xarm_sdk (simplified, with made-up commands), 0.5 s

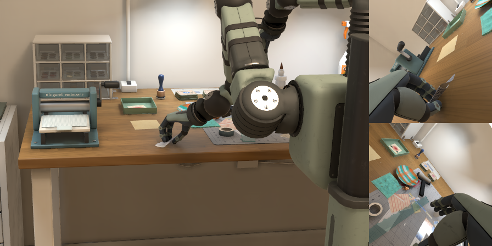R 509 79 222, 0 0 -100, 100 0 0, 81, tips 13 -10 103, 18 89 104, 3 90 105, -11 90 102. L 483 331 13, 25 23 -94, -66 -67 -34, 6, tips 13 -34 103, 18 -52 106, 4 -52 106, -10 -52 102. Camera -1148 596 546, 94 -17 -28, -17 -98 2
right.set_servo_cartesian([508.7, 78.6, 222.1, -179.9, 0.1, 90.0])
right.set_gripper_position(850)
right.move_thumb(12.5, -10.3, 103.3)
right.move_index(17.8, 89.0, 104.3)
right.move_middle(3.3, 89.6, 105.3)
right.move_ring(-10.6, 89.9, 102.2)
left.set_servo_cartesian([483.3, 331.1, 12.7, -160.4, -0.8, -44.8])
left.set_gripper_position(65)
left.move_thumb(13.0, -33.6, 102.7)
left.move_index(17.7, -52.4, 105.7)
left.move_middle(3.6, -52.4, 105.6)
left.move_ring(-10.2, -52.4, 102.0)

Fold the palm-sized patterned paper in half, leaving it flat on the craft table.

right.set_servo_cartesian([509.0, 78.6, 222.0, -179.9, 0.1, 90.0])
left.set_servo_cartesian([479.6, 326.2, 9.1, -176.0, -0.4, -44.6])
left.set_gripper_position(361)
left.move_thumb(12.8, -8.5, 104.5)
left.move_index(17.6, -58.0, 104.7)
left.move_middle(3.6, -57.5, 105.1)
left.move_ring(-10.7, -57.7, 102.0)
